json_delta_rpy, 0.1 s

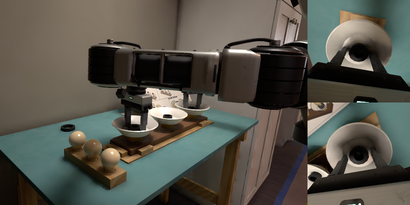R 598 -166 79, 1 0 -100, -4 -100 0, 70. L 504 201 79, -1 0 -100, 98 19 -1, 70. Base. Camera -144 591 367, 79 -56 -25, -57 -82 6

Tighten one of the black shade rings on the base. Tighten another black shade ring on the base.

{"right": {"rotation": {"roll": 0.0, "pitch": -0.1, "yaw": 12.9}}, "left": {"rotation": {"roll": -0.2, "pitch": 0.0, "yaw": 12.9}}}
